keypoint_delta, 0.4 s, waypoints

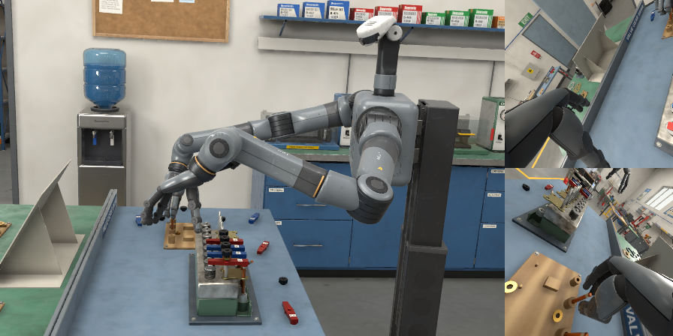R -235 625 1932, -9 100 1, -16 0 -99, 20, tips 17 28 123, 25 65 124, 6 65 124, -13 40 67. L -155 451 1316, -7 99 -15, 92 1 -38, 96, tips 17 13 122, 29 -106 123, 6 -107 125, -18 -107 121. Base. Camera 719, 1 23 97, 100 -5 0

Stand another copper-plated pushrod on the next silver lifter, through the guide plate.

R500499500498501492501501508t500504500i500496500m500495500r500500500 L500500500 B500500500
